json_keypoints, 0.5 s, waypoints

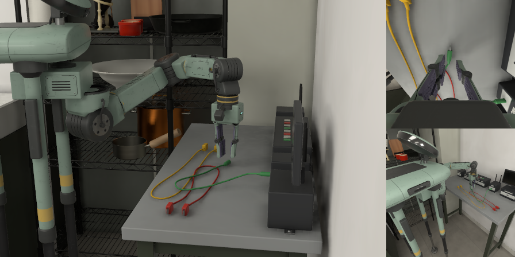R 648 -80 929, 0 -1 -100, 92 -40 0, 25. Base. Camera 538 -1602 1426, 1 96 -27, 100 -1 -1
{"arm": {"points": [648.0, -79.4, 1048.6, 627.4, -71.4, 928.5, 668.5, -89.4, 928.6]}, "base": [0.0, 0.0, 0.000]}

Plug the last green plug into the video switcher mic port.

{"arm": {"points": [645.5, -78.2, 1046.5, 625.6, -68.6, 926.4, 665.7, -88.7, 926.6]}, "base": [0.2, -0.1, 0.000]}
